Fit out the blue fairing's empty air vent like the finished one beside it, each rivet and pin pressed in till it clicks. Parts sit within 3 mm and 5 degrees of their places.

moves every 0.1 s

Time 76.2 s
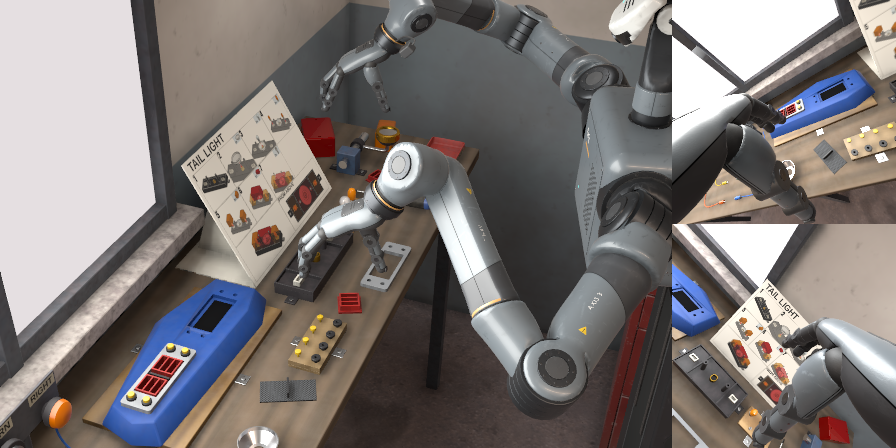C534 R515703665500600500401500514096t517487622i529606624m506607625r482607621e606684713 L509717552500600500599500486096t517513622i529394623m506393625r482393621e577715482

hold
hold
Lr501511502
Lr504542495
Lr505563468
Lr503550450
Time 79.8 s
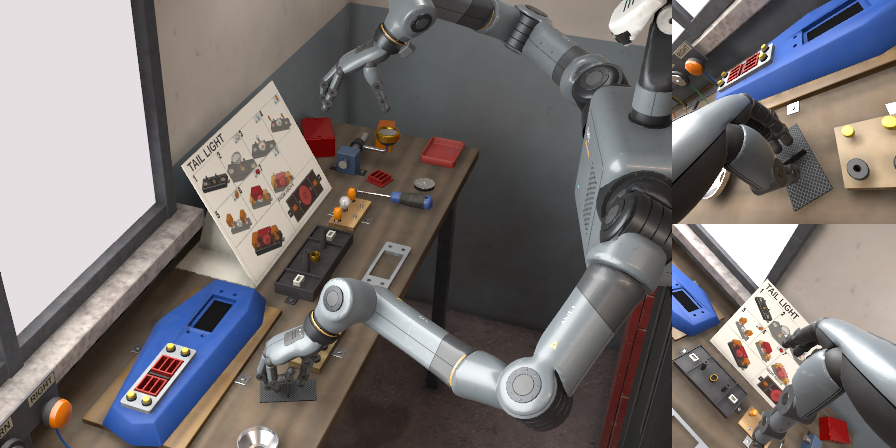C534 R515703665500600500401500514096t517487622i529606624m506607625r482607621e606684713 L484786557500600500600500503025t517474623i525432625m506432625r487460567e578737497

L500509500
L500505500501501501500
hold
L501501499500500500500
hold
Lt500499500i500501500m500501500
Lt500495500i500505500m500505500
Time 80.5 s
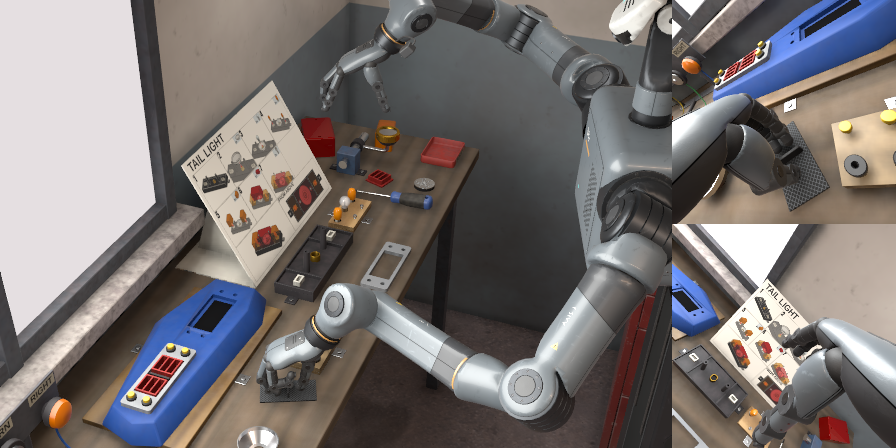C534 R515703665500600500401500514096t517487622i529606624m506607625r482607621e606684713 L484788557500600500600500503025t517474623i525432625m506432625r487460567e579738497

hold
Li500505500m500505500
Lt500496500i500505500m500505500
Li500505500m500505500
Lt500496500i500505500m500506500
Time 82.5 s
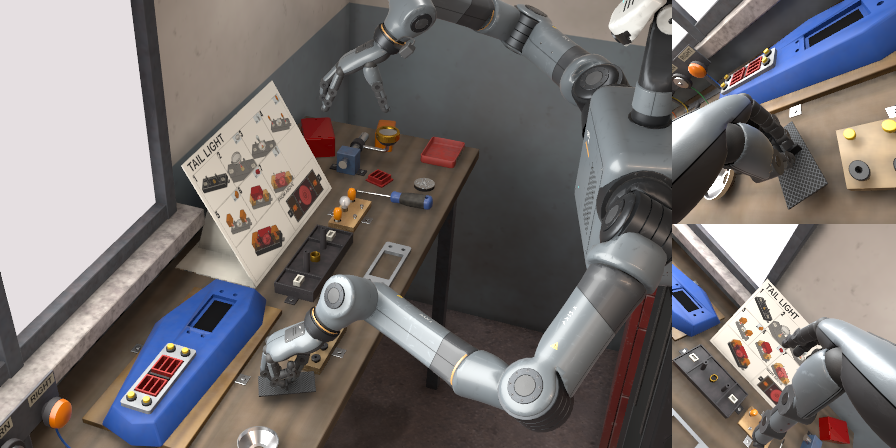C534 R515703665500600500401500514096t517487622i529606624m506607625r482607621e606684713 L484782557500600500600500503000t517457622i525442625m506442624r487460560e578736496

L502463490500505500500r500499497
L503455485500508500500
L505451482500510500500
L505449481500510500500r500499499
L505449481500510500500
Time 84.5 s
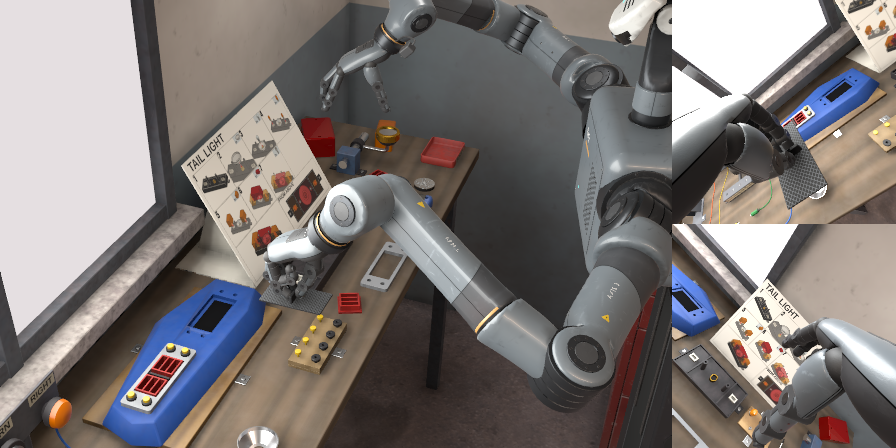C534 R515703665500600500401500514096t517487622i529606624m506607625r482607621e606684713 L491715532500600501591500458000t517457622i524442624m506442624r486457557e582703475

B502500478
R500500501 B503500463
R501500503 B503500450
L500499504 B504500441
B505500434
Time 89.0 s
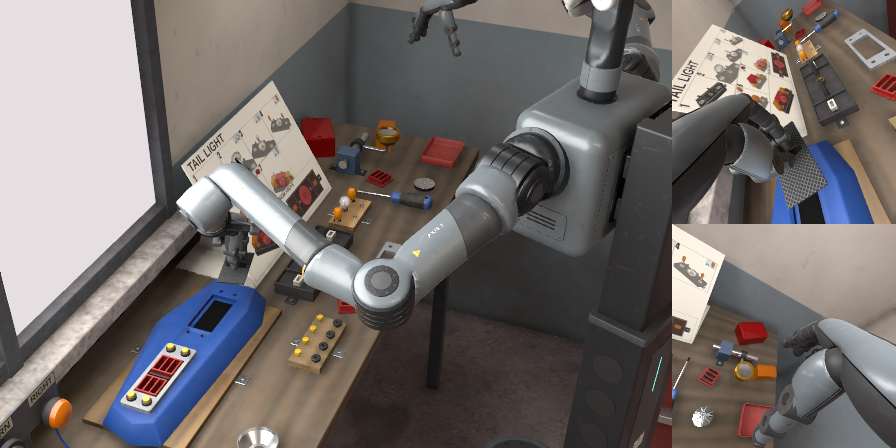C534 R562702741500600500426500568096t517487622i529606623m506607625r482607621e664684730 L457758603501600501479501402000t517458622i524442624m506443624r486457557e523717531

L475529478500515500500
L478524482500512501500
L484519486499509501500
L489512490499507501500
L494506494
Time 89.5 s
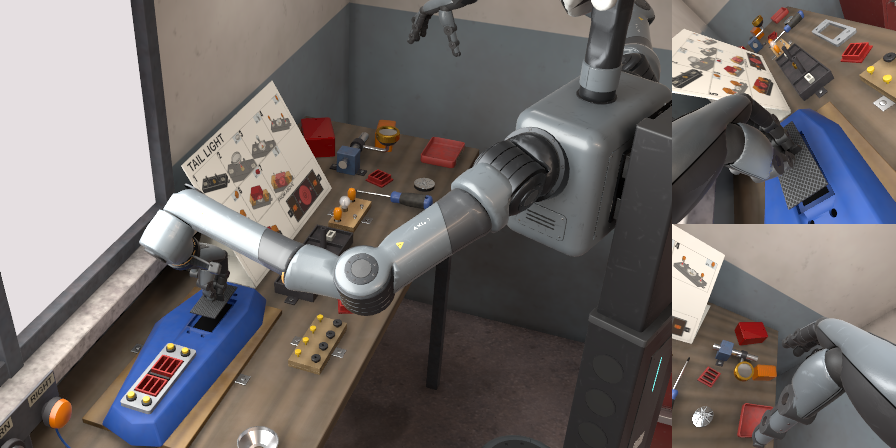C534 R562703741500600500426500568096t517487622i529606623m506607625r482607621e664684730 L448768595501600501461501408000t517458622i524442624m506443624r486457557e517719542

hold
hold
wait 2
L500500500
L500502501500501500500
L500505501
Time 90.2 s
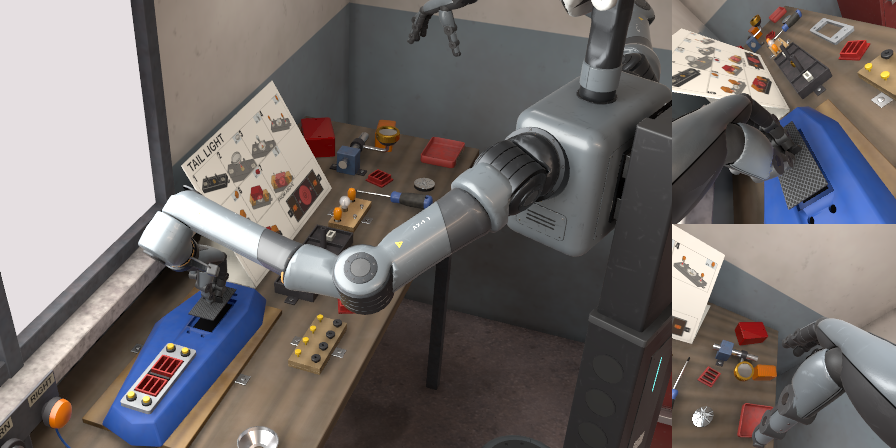C534 R562703741500600500426500568096t517487622i529606623m506607625r482607621e664684730 L447769595500600500460500408000t517458622i524442624m506443624r486457557e516719542

L499506501
L499505501
L500505501500501500500
L500506501
L499506501
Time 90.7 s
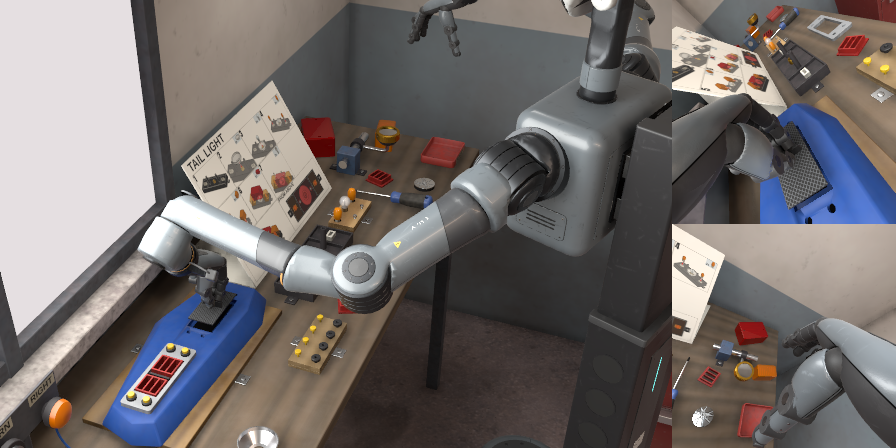C534 R562703741500600500426500568096t517487622i529606623m506607625r482607621e664684730 L447772595500600500459500409000t517458622i524442624m506443624r486457557e516720544

L499505501500501500500
L500505501
L500505500
L500505500
L500505500
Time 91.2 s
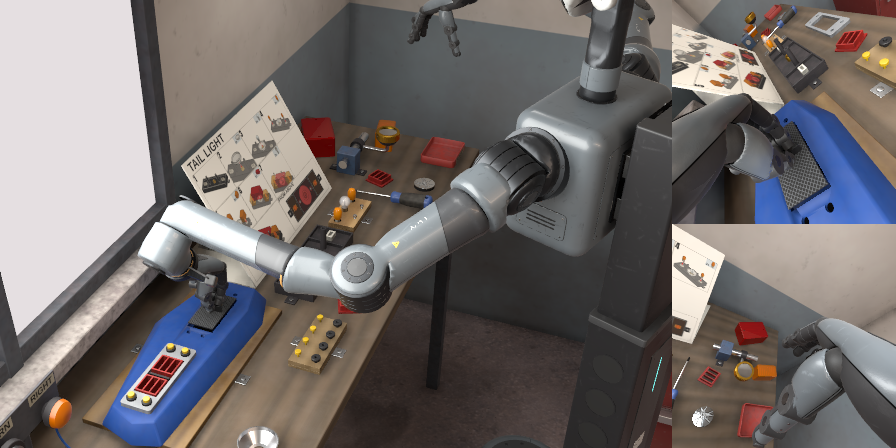C534 R562703741500600500426500568096t517487622i529606623m506607625r482607621e664684730 L447775596500600500458500409000t517458622i524442624m506443624r486457557e516721545

L500506500t502485494i499510496m500505498
L500506500
L500505500
L500505500
L500505500
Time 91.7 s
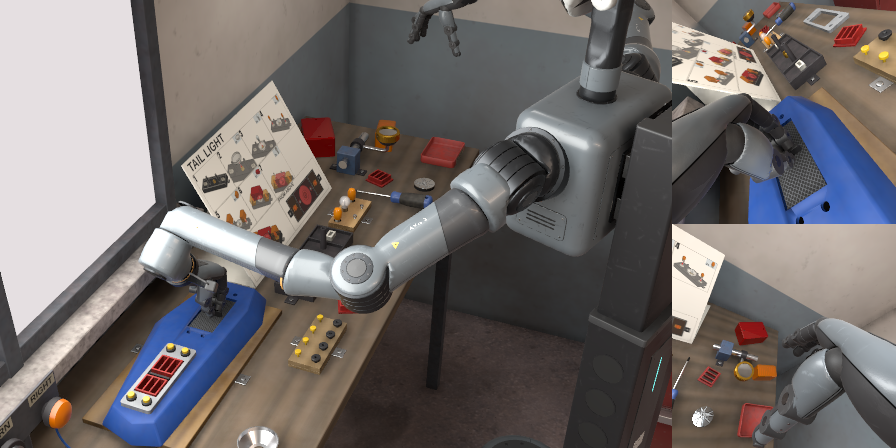C534 R562703741500600500426500568096t517487622i529606623m506607625r482607621e664684730 L447778596500600500458501409000t517458622i524442624m506442624r486457557e516722546

L501504499
L500500500
hold
hold
hold
hold
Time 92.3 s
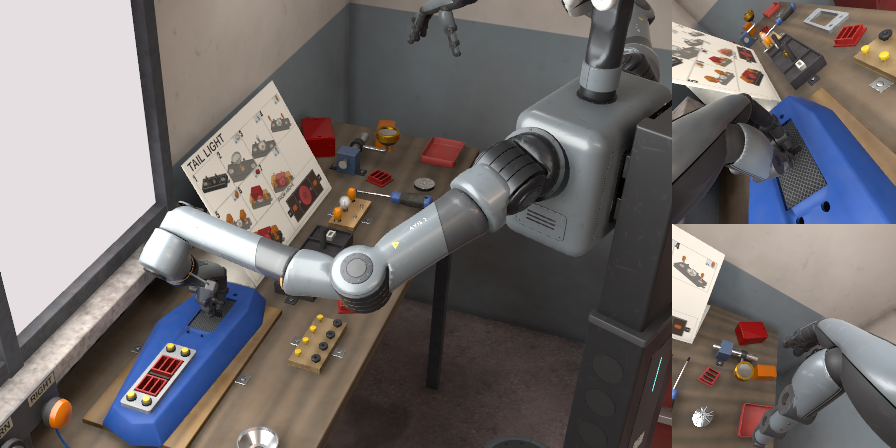C534 R562703741500600500426500568096t517487622i529606623m506607625r482607621e664684730 L447778596500600500458501409000t517458622i524442624m506442624r486457557e516722547

hold
Lt501492497i500505498m500503499
Lt500499500i500500501m500501500
Lt500501500i500499500m500499500
L500499499t500501500i500498500m500498500
L500495499t500502499i500498499m500498499
L500489500t500502500i500497500m500497500
L501483501t500512500i501492500m500492500r500502504
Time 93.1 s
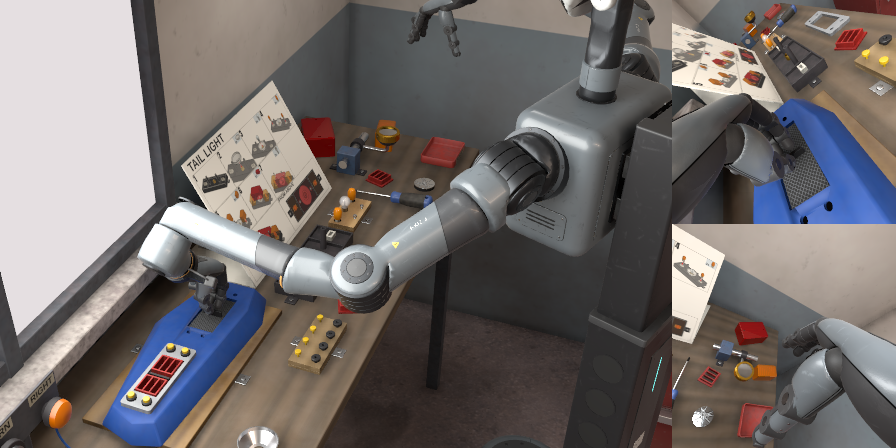C534 R562703741501600500426500568096t517487622i529606623m506607625r482607621e664684730 L447775596500600500458500409007t517462623i525438624m506438624r486457557e516721546

L504479505500499500500t500517501i501487501m500486501r500502506
L513482516500496500500t500521501i502483501m500483501r500502507
L523488527500493500500t500520500i502483500m500483500r500501505
L531491536500490500500i501489500m500490500r500501504
L535492540500489500500t500507500i500496500
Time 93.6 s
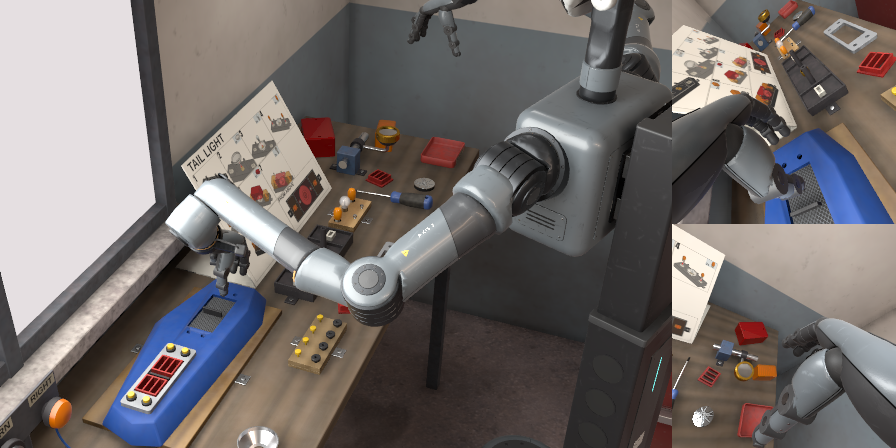C534 R562703741501600500426500568096t517487622i529606623m506607625r482607621e664684730 L458767608500600500470499405056t517488623i527416625m506417625r487460566e520722539

L536493541501489500500
L536494542501489499500
L535494542501489499500
L535493541500489500500
L536493541500489500500
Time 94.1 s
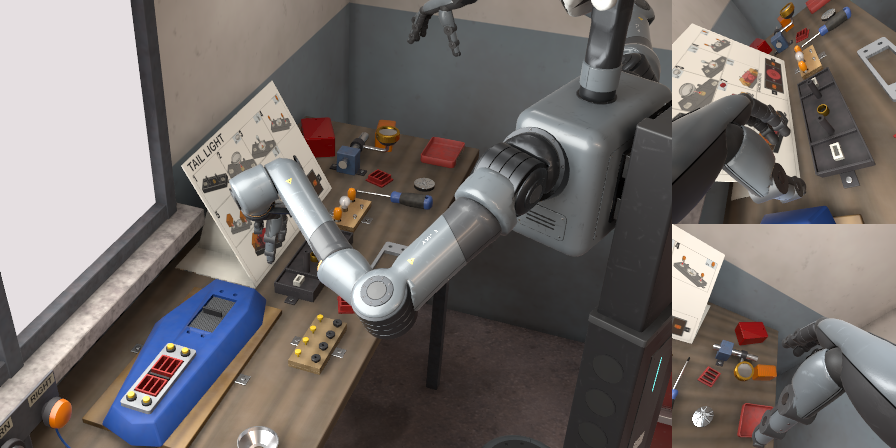C534 R562703741501600500426500568096t517487622i529606623m506607625r482607621e664684730 L477763631499600500491499400057t517490624i527417625m506416625r487460566e524726536

L536493541501489499500
L536494542501488499500
L534495542500488500500
L533496543500489500500
L531498544500489500500
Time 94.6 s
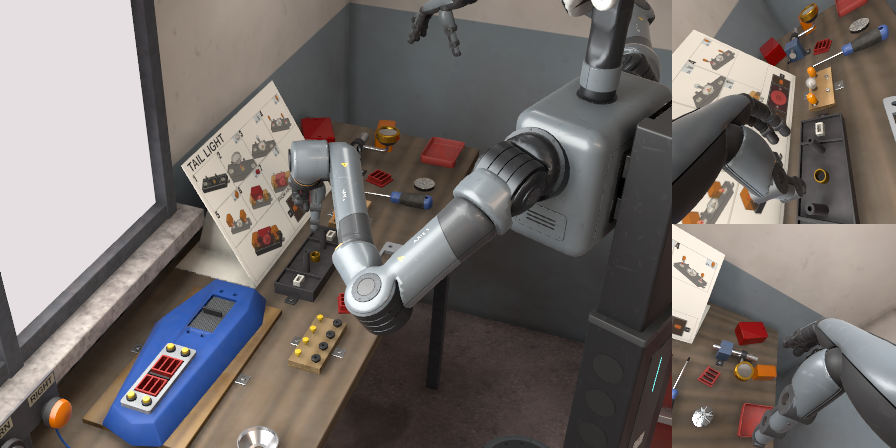C534 R562702741501600500426500568096t517487622i529606623m506607625r482607621e664684730 L496760654500600500512500401057t517490624i527417625m506416625r487460566e523732545

L530500546501488500500
L528502548501488500500
L525504548500488500500
L522507549500488500500
L520509550500488500500
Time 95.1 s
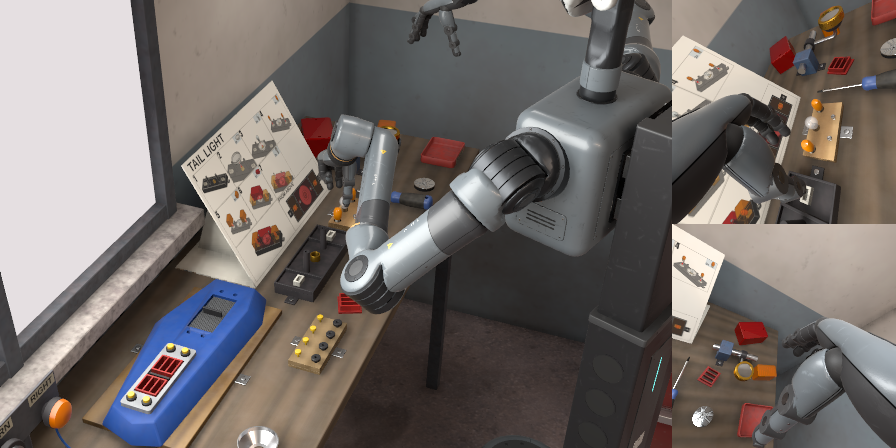C534 R562703741501600500426500568096t517487622i529606623m506607625r482607621e664684730 L510762681500600500535500406057t517490624i527417625m506416625r487460566e521740568

L519509550500488500500
L519510551501488500500
L518510551501488500500
L518510550500488500500
L518510550500488500500
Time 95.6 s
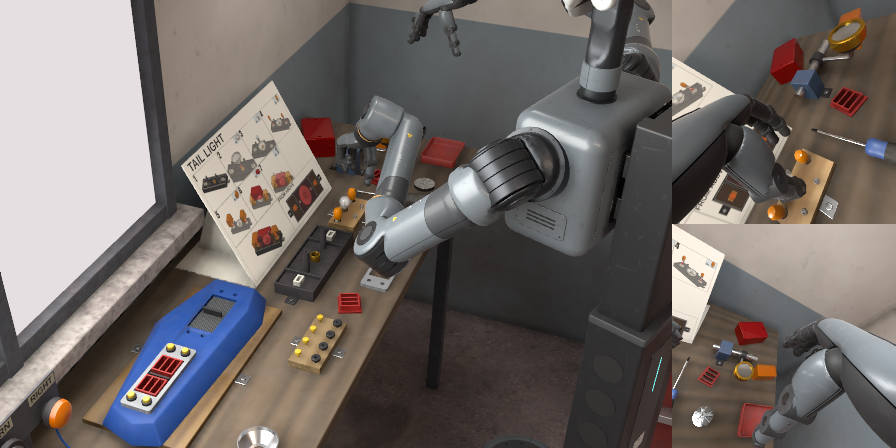C534 R562703741501600500426500568096t517487622i529606623m506607625r482607621e664684730 L521767709500600500555500417057t517490624i527417625m506416625r487460566e528742597

L518511550500488500500e519489550
L518510549501488500500e514480548
L515509543501489500500e514479542
L512508536500491500500e518482537
L509506528500493500500
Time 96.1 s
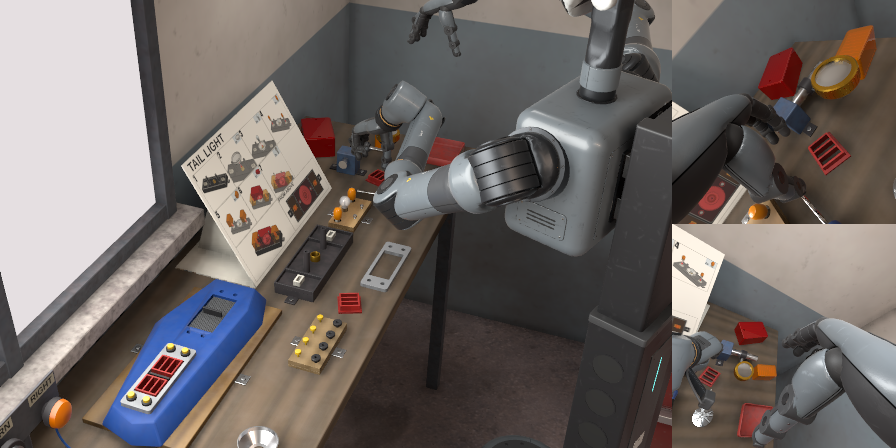C534 R562703741501600500426500568096t517487622i529606623m506607625r482607621e664684730 L530771733499600499570500429057t517490624i527417625m506416625r487460566e537733623

L506504520501495499500
L503503510
hold
hold
hold
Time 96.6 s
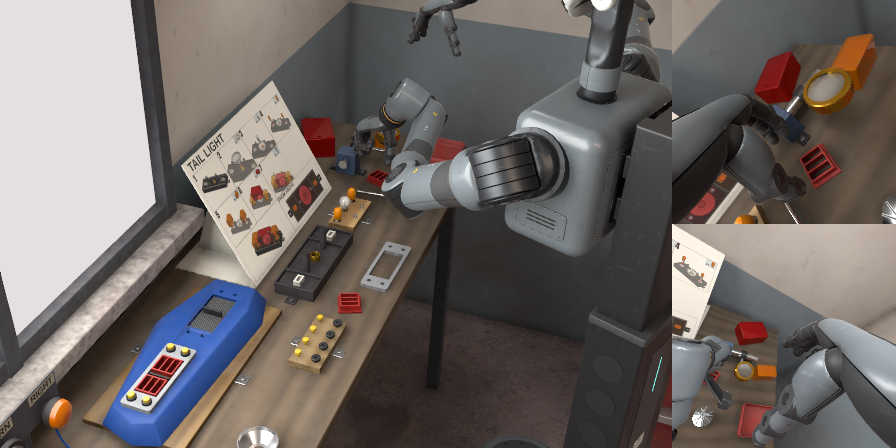C534 R562703741500600500426500568096t517487622i529606623m506607625r482607621e664684730 L531772736500600500572500431057t517490624i527417625m506416625r487460566e541730628

hold
hold
L500508501500498500500
L502517502500496501500e504497505
L506523505e503493507
L508525507500499500500e503491509
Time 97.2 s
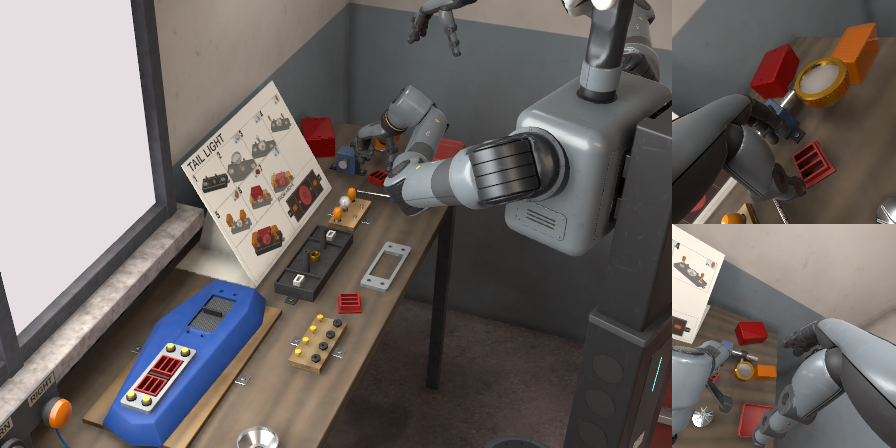C534 R562702741500600500426500568096t517487622i529606623m506607625r482607621e664684730 L532779738499600500575501433057t517490624i527417625m506416625r487460566e543729630

L506522505e502493507
L503518502e500495504
L500513500e499496502
L497510499e499498501
L498506500e500499501
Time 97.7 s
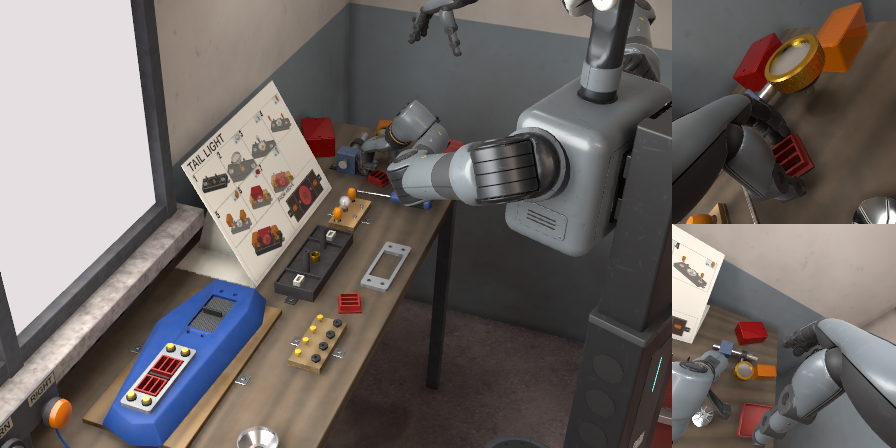C534 R562702741500600500426500568096t517487622i529606623m506607625r482607621e664684730 L534788739499600500575501433057t517490624i527417625m506417625r487460566e543726632

hold
L498501500
Lm500498500
Lt500496500i500502500m500502500
L499499500t500490500i499507500m500508500
L499496500t500488500i499511500m500511500
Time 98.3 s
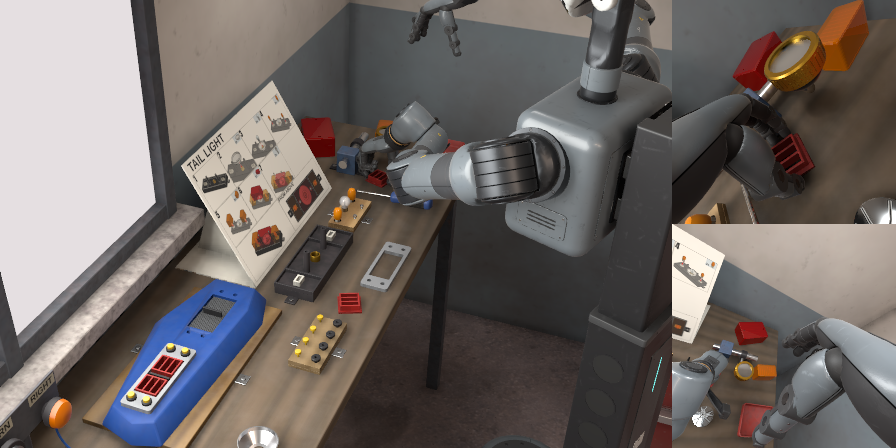C534 R562703741500600500426500568096t517487622i529606623m506607625r482607621e664684730 L534788739499600500575501434046t517484624i526421625m506423625r487460566e543726632

Lt500496500i499507500m500505500
Lt500503500i499506500m500498500
Lt501496499i500503499m500502499
Lt501488498i500504498m500506498r500500498
Lt501483497i500505498m500508498r500500497
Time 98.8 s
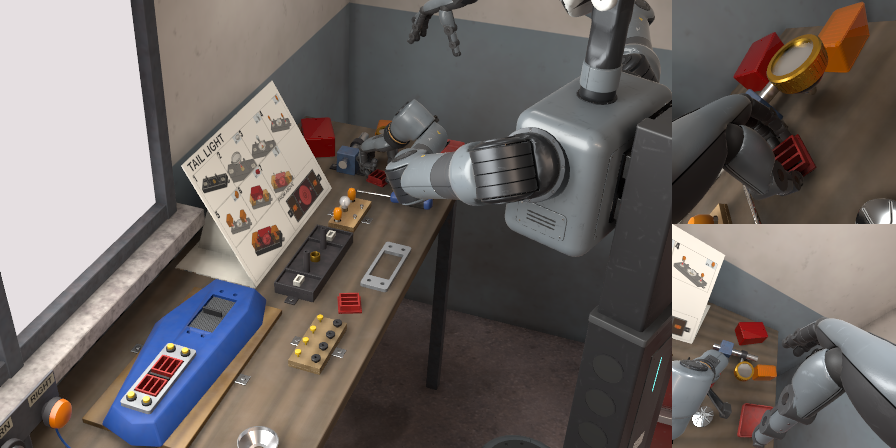C534 R562703741500600500426500568096t517487622i529606623m506607625r482607621e664684730 L534787739500600500575500434039t517481623i526427624m506426624r487460565e543726632

Lt501486498r500500497
Lt501486497i499507499m500508498r500500497
Lr500500497
Lr500500497
L500499500
